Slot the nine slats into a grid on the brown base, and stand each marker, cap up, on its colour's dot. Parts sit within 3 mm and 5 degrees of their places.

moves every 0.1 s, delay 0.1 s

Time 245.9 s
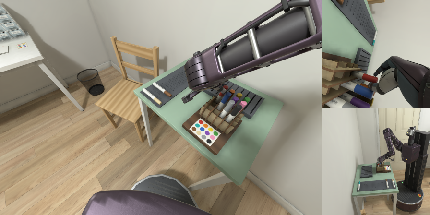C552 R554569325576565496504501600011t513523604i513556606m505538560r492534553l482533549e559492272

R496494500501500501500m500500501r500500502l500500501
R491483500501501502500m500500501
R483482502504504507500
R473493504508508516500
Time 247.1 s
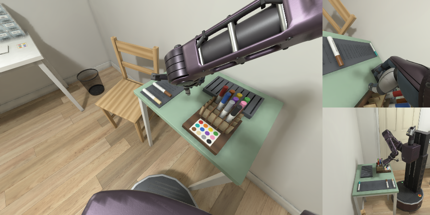C552 R525575330516598509542485590011t512522604i513556606m505536562r492534556l482533550e558497277

R464518505514512529500e497518517
R464519505513513529500e494521519
R464519505513513529500e492524521
R464521505513513529500
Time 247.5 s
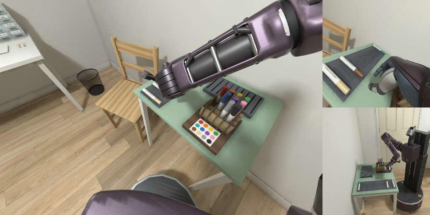C552 R511582333483595526561489579011t512522604i513556606m505536562r492534556l482533550e557503284

R468524504512511525500e499544529
R477527503509507518500e509559530
R488523503505504510500e513554522
Re509532511
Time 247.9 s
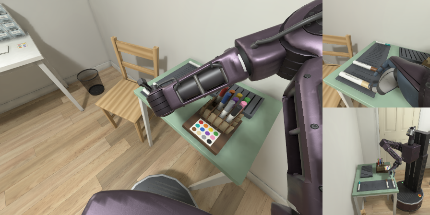C552 R499591335461582541571499570011t512522604i513556606m505536562r492534556l482533550e556519294

hold
hold
R499500499
hold
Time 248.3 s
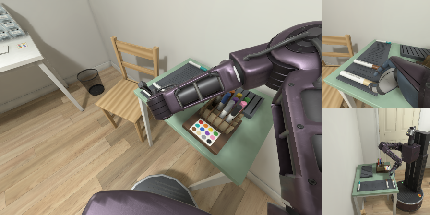C552 R499593335460581542572500569011t512522604i513556606m505536562r492534556l482533550e558527297

hold
R499500499
hold
R500500499
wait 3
R498503498497501497500
R497507498494501494500e487492500
R497513499494500494500e485497502
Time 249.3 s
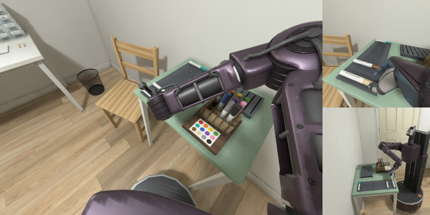C552 R499593335461582542572500569011t512522604i513556606m505536562r492534556l482533550e558527297

R498515500496500496500e490503503
R500512499e496506503
Re498502501
hold
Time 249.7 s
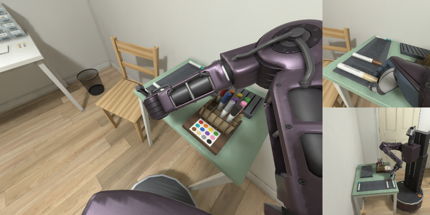C552 R499598335466586537573500569011t512522604i513556606m505536562r492534556l482533550e554527298

R499500499t500504500i500494500
hold
Ri501493500
Rt500499500i501493500
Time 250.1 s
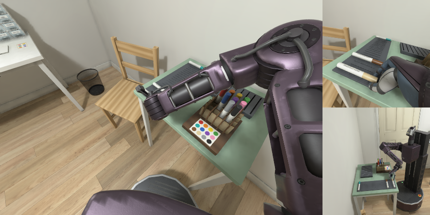C552 R499599334466586537573500569007t512524604i513552606m505536562r492534556l482533550e553527298

Rt500503499i501495498
Rt501510497i502490496m500500498r500500498l501500498
Rt501516495i502486493m500500497
Rt501511497i501491496r500500497
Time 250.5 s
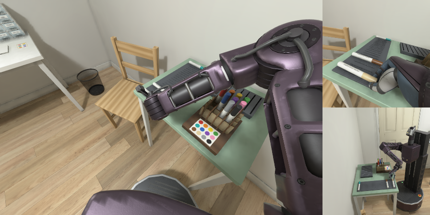C552 R499599334466586537573500569005t513525604i513549605m505536562r492534555l482533550e553527298

Rt501506499i501495498m500500497l501500498
Rr500500498
Rm500500497r500500498l500500498
Rr500500498l500500498
hold
Rm500501498r500501498l500501499
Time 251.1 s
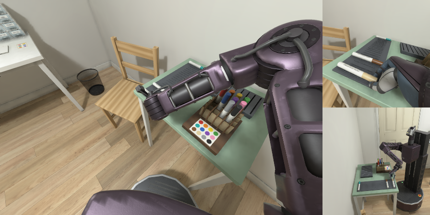C552 R499599334465586537573500569005t513526604i513550605m506537556r492534550l482533545e553527298

hold
hold
R500500501
hold
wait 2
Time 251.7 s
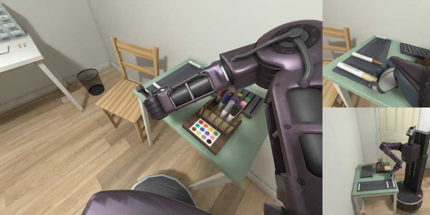C552 R499599335465586537573500569006t513525604i513550605m506537555r492534549l482534545e553527298

R500486499499500499500e499484494
R502471498498499497500e498466486
R510456493495495488500e495445474
R519450489491491479500e495438465
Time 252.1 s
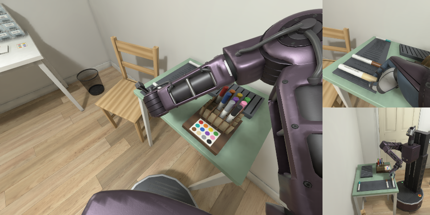C552 R499594334467587536572500569006t513526604i513550605m506537555r492534549l482534545e553522296

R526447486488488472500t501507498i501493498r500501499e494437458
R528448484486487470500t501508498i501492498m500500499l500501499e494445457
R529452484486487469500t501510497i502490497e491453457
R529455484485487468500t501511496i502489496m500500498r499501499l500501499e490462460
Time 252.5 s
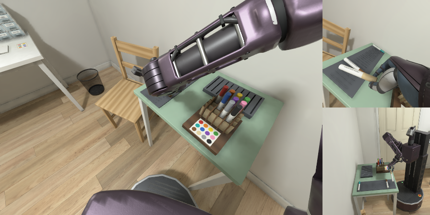C552 R508576330491597521560488579005t513526604i513550605m506537555r492535549l482534544e551500282

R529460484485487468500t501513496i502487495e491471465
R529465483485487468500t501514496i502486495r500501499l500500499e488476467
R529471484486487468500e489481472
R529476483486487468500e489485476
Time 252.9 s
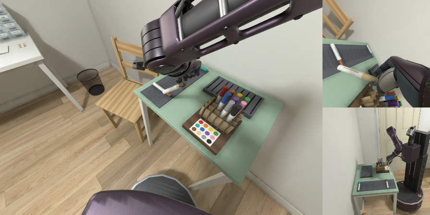C552 R522559322534594503537483591000t513531603i515544603m506537553r492536548l482535543e547485265

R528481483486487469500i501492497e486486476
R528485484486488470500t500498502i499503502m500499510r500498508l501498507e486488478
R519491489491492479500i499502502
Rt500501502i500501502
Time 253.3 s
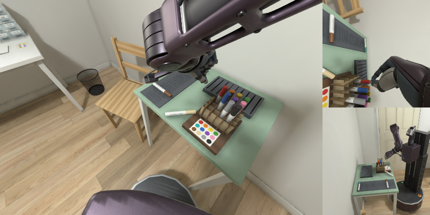C552 R533552317564577497518488598000t513533603i514542604m506537555r492535549l482534544e543482258

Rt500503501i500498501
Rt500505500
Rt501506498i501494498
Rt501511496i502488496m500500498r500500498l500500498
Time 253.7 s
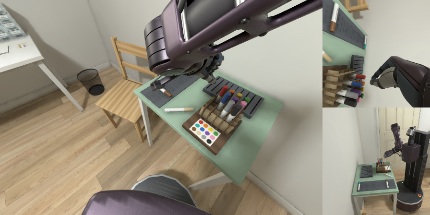C552 R536551316571571497514490599000t513533605i514544606m506536563r492534555l482533550e542481257

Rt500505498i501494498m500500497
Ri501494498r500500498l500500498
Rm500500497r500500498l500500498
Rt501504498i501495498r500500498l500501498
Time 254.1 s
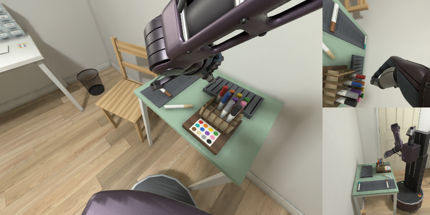C552 R536551316571571497514490598000t512534605i514543605m506536560r492534553l482533548e542481257

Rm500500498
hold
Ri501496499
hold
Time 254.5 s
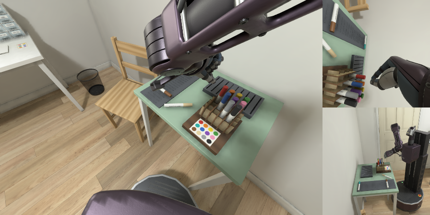C552 R536551316571571497514490598000t513533604i515542605m506536557r492534551l482534546e542481257

R500501500500499501500t500504499
R499510504499498506500t500500499i500501500m500500501r500500501l500500501
R499521510499496514500t500492500i499510501m500500503r500500502
R499535517498494523500t500487500i498518501m499500505r500500504l500500502e541517524
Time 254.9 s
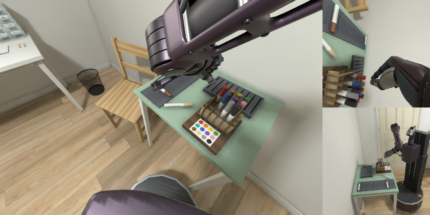C552 R536552316569572498513491599000t512533604i515542605m506536558r492534552l482534546e544481258

R499545522498493529500i497519501r500499502e563532534
R499551524498492533500i499509498m500500502r500500502e574546537
R499554524499491535500l500500501
R499554524499491535500i500500499l501499502
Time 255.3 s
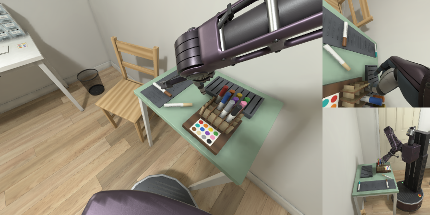C552 R534568323541591500507497600014t512521604i513559606m505536562r492534555l482534548e563492269

R498554522499492532500
R498548517499494524500
R499539510500496515500i499500500e522537511
R499523504500498507500t500501500i499499500
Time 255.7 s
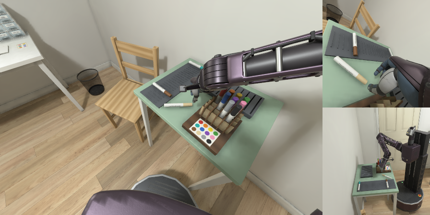C552 R532588332503600500498500600015t512520604i513559605m505536562r492534556l483533550e583512277

Ri500499500
hold
hold
R499506500
